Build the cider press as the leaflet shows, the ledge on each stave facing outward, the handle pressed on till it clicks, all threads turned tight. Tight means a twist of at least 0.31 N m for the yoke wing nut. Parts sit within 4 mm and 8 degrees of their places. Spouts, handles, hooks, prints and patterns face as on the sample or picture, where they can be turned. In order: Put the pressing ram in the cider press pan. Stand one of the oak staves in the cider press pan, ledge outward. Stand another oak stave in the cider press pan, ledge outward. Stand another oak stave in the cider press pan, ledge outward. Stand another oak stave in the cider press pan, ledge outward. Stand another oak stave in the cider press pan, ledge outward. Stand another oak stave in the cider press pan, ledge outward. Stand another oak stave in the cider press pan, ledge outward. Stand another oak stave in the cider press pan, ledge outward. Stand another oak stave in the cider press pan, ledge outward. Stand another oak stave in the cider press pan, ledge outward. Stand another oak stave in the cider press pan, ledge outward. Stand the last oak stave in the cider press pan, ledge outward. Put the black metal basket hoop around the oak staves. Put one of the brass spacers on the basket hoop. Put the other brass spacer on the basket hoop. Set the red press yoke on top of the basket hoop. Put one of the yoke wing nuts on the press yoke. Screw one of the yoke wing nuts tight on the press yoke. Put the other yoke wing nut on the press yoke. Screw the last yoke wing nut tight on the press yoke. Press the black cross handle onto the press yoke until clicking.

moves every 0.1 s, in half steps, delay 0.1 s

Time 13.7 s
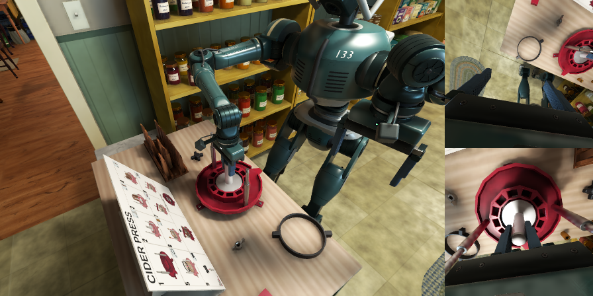C542 R502645378500600500447499585027e482582449 L572592329500600500433500574110e644560322

R500510500
hold
hold
R500498500500500500500
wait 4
R500500500500500500521
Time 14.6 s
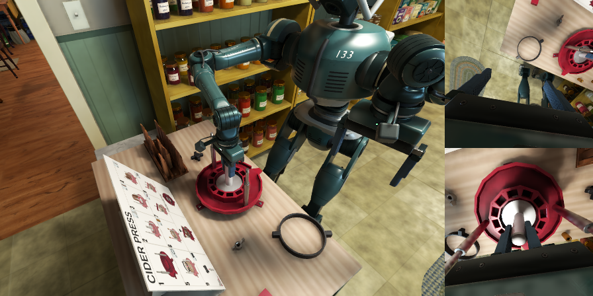C542 R502647378500600500447500585027e482583449 L572592329500600500433500574110e644560322

hold
hold
hold
hold
hold
R500492500
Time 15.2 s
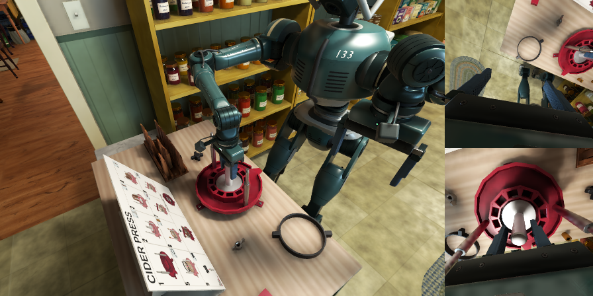C542 R502647378500600500447500585048e482583449 L572592329500600500433500574110e644560322

R499476502
R498450503500502500500
R493420505500508500500
R480404512502520501500
R457402524502540501500
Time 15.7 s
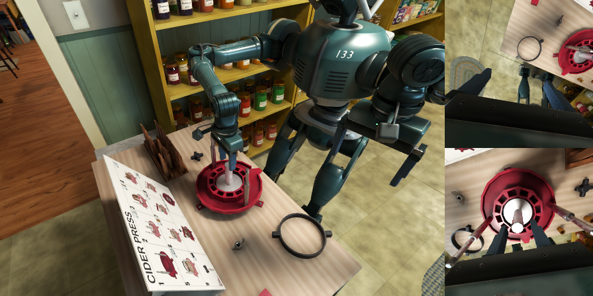C542 R501634379500600500451500587048e481578450 L572592329500600500433500574110e644560322

R434414536500560500500
R417438545500578500500
R407460551502588501500
R405482554502590501500
R405496554500592500500
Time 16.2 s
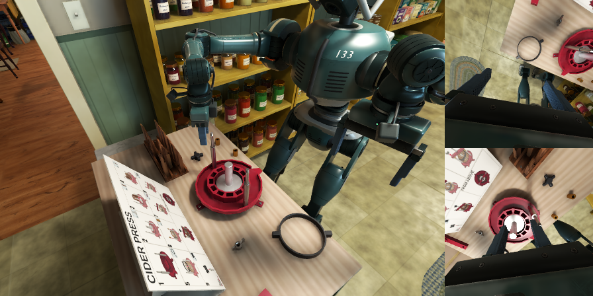C542 R482617390500600500512500599048e478570462 L572592329500600500433500574110e644560322

R402512555500592500500
R409530552502586501500e494506543
R419552546502578501500
R439570535502560501500
R462586522500536500500
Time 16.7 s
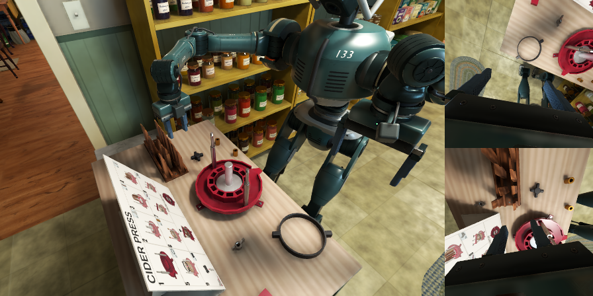C542 R459624403501600500578499563048e475571475 L572592329500600500433500574110e644560322

R480582512499518502500
R494562503
R500538500
R503516499
hold
